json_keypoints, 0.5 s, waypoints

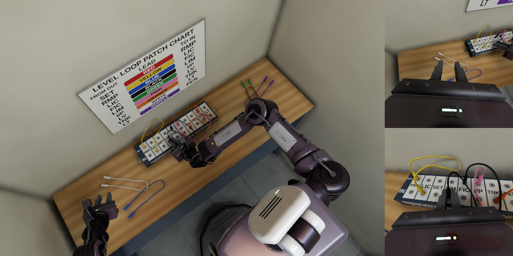R 598 31 66, 84 18 -51, 21 -98 0, 10. L 497 385 237, 67 -24 -70, -34 -94 0, 29. Base. Camera 140 148 1319, 34 -17 -93, -57 -82 -5
{"right": {"points": [497.1, 9.4, 127.0, 595.4, 45.3, 66.4, 601.6, 16.3, 66.5]}, "left": {"points": [416.3, 413.6, 321.1, 488.7, 361.8, 237.0, 505.1, 407.6, 237.0]}, "base": [0.0, 0.0, 0.000]}

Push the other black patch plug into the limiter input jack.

{"right": {"points": [495.6, 8.5, 119.1, 594.1, 39.9, 57.5, 598.4, 20.3, 57.5]}, "left": {"points": [416.2, 413.6, 320.7, 488.5, 361.9, 236.5, 504.9, 407.7, 236.5]}, "base": [0.1, 0.0, 0.000]}
